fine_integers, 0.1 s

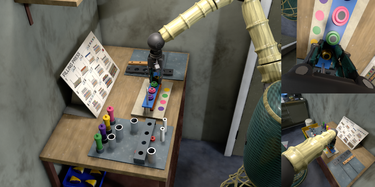R 680 -277 103, 0 1 -100, 100 0 0, 36. Camera 405 997 1140, 21 -72 -66, -97 -25 -3
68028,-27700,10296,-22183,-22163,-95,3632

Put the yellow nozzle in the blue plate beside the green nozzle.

67975,-27671,10265,-22174,-22152,-89,4649
